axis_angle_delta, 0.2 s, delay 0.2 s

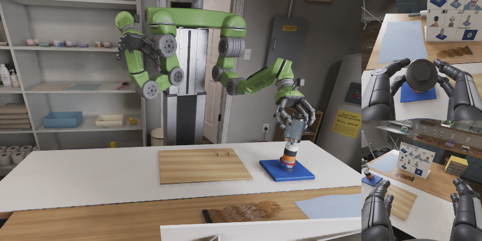R 378 -344 411, 89 11 -45, 19 -97 15, 126, tips 18 -74 147, 18 74 147, -18 74 147, -18 -74 147. L 643 154 206, 73 -22 -65, -28 -96 1, 47, tips 18 31 147, 18 -32 146, -18 -33 147, -18 33 147. Base. Camera 1125 -434 468, -88 29 -38, 30 95 3

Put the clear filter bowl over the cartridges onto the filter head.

right position: 0.0 0.0 0.0; index: 0.0 0.0 0.0; middle: 0.0 0.0 0.0; ring: 0.0 0.0 0.0
left position: 0.0 1.2 -0.6; rotation: 0.16 -0.19 0.97 1.3; thumb: 0.0 0.0 0.0; index: 0.0 0.0 0.0; middle: 0.0 0.9 -0.2; ring: 0.0 -0.7 -0.2
base: 0.0 0.0 0.0
